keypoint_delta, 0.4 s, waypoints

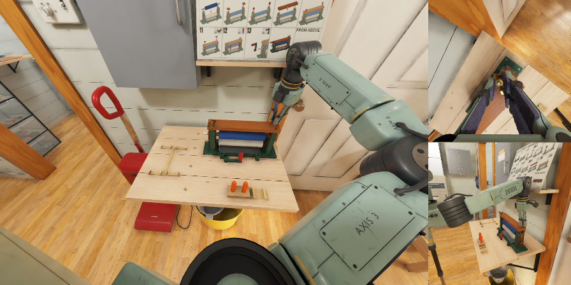R 264 347 519, 1 99 14, 52 11 -85, 16. Base. Head 21 43. Camera 539, 0 69 73, 100 0 0

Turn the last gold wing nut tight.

R500500500493498511507501489 B500500500 E499499
